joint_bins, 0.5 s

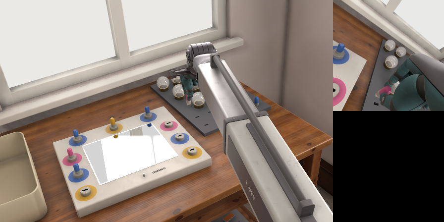R joints 40 96 219 3 -58 -4, 686 -504 903, 3 -2 -100, 81 -59 3, 0, tips 15 39 121, 16 65 122, 7 32 71, -8 28 64, -17 31 57. Torso joints 526. Base. Camera -5 374 1566, 57 -62 -54, -78 -62 -10

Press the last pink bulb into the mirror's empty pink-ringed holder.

106 122 107 111 136 158 1 128 128 128 128 128 128 128 128 128 128 128 128 128 128 128 128 128 128 128
